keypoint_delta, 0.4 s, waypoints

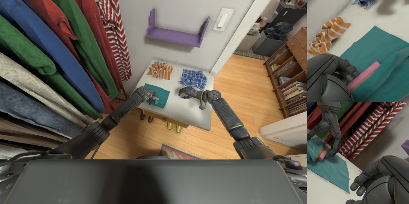R 208 579 423, -41 87 28, -72 -50 49, 14, tips 12 26 104, 18 53 106, 4 53 105, -10 53 102, -23 55 92. L 0 621 420, 0 100 1, -38 1 -93, 64, tips 13 -1 105, 18 -78 105, 3 -78 105, -11 -78 102, -23 -79 90. Base. Head 0 57. Camera 1457, 1 84 54, 100 -2 0

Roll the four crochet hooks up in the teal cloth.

R500500500497498502503502498t500500500i500500500m500500500r499500500l500500500 L494483482515508536511486526t500500500i500501500m500500500r500500500l500500500 B500500500
